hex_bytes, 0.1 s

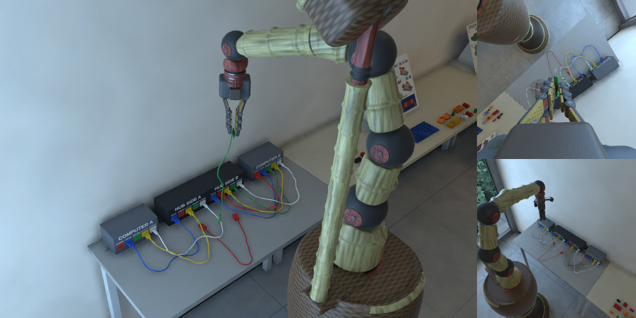R 7 881 1313, 0 100 0, -100 0 -4, 9. Base. Camera 1423, 2 61 79, 100 -3 0

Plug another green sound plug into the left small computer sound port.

7907B286B8067FD75AFFF800800800
